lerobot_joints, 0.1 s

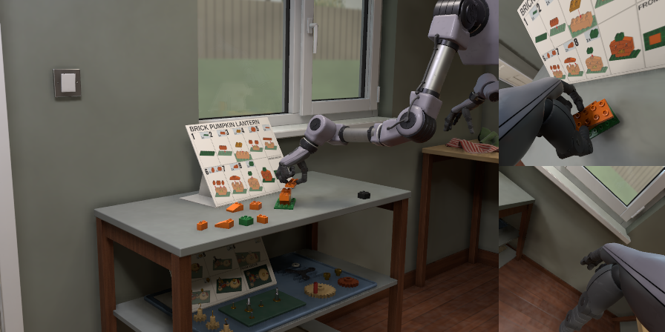R joints -41 68 124 17 -40 54, 365 -428 198, 0 0 -100, 100 0 0, 96, tips 15 -12 123, 26 105 124, 5 106 125, -16 106 122, -40 102 103. L joints 0 21 84 -4 -59 49, 456 476 67, -3 -3 -100, -74 -68 4, 15, tips 15 -25 109, 23 -65 110, 5 -45 63, -12 -43 55, -28 -40 51. Torso joints 657. Base. Camera -871 1781 477, 75 -63 -18, -64 -77 0
{"right_j1.pos": -41.1, "right_j2.pos": 67.6, "right_j3.pos": 123.7, "right_j4.pos": 17.4, "right_j5.pos": -39.5, "right_j6.pos": 53.6, "right_grip.pos": 100, "right_thumb_x.pos": 15.0, "right_thumb_y.pos": -12.0, "right_thumb_z.pos": 123.1, "right_index_x.pos": 25.9, "right_index_y.pos": 105.4, "right_index_z.pos": 124.4, "right_middle_x.pos": 5.0, "right_middle_y.pos": 106.3, "right_middle_z.pos": 125.3, "right_ring_x.pos": -16.1, "right_ring_y.pos": 106.2, "right_ring_z.pos": 121.7, "right_little_x.pos": -39.7, "right_little_y.pos": 102.0, "right_little_z.pos": 103.2, "left_j1.pos": -0.1, "left_j2.pos": 20.6, "left_j3.pos": 84.3, "left_j4.pos": -4.4, "left_j5.pos": -59.4, "left_j6.pos": 48.6, "left_grip.pos": 16, "left_thumb_x.pos": 15.1, "left_thumb_y.pos": -25.0, "left_thumb_z.pos": 108.8, "left_index_x.pos": 22.5, "left_index_y.pos": -65.1, "left_index_z.pos": 109.8, "left_middle_x.pos": 5.0, "left_middle_y.pos": -45.4, "left_middle_z.pos": 63.1, "left_ring_x.pos": -11.8, "left_ring_y.pos": -43.3, "left_ring_z.pos": 55.4, "left_little_x.pos": -27.7, "left_little_y.pos": -39.8, "left_little_z.pos": 50.7, "t1.pos": 656.7, "forward.pos": 0.0, "left.pos": 0.0, "turn_left.pos": 0.0}

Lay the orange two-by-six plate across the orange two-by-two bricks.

{"right_j1.pos": -41.2, "right_j2.pos": 67.8, "right_j3.pos": 123.6, "right_j4.pos": 17.3, "right_j5.pos": -39.5, "right_j6.pos": 53.8, "right_grip.pos": 100, "right_thumb_x.pos": 15.0, "right_thumb_y.pos": -12.0, "right_thumb_z.pos": 123.1, "right_index_x.pos": 25.9, "right_index_y.pos": 105.4, "right_index_z.pos": 124.4, "right_middle_x.pos": 5.0, "right_middle_y.pos": 106.3, "right_middle_z.pos": 125.3, "right_ring_x.pos": -16.1, "right_ring_y.pos": 106.2, "right_ring_z.pos": 121.8, "right_little_x.pos": -39.7, "right_little_y.pos": 102.0, "right_little_z.pos": 103.2, "left_j1.pos": 2.5, "left_j2.pos": 21.3, "left_j3.pos": 79.7, "left_j4.pos": -6.4, "left_j5.pos": -60.5, "left_j6.pos": 54.2, "left_grip.pos": 0, "left_thumb_x.pos": 18.5, "left_thumb_y.pos": -45.2, "left_thumb_z.pos": 99.6, "left_index_x.pos": 21.6, "left_index_y.pos": -45.3, "left_index_z.pos": 98.5, "left_middle_x.pos": 5.0, "left_middle_y.pos": -45.0, "left_middle_z.pos": 63.3, "left_ring_x.pos": -11.6, "left_ring_y.pos": -43.4, "left_ring_z.pos": 55.5, "left_little_x.pos": -27.3, "left_little_y.pos": -39.4, "left_little_z.pos": 51.0, "t1.pos": 656.7, "forward.pos": -0.1, "left.pos": 0.0, "turn_left.pos": 0.0}
